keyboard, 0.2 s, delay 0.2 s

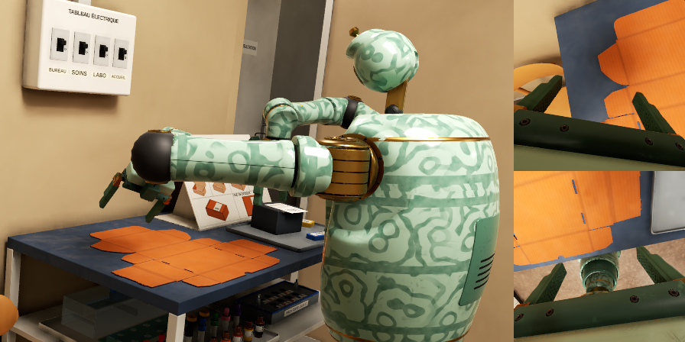R 67 274 1503, 0 100 0, 55 0 83, 110. L -268 317 1381, -50 80 32, 81 31 49, 110. Base. Camera 1317, 2 14 99, 99 -12 0

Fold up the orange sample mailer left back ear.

L> d8 f1 s12 k2 q8 l5
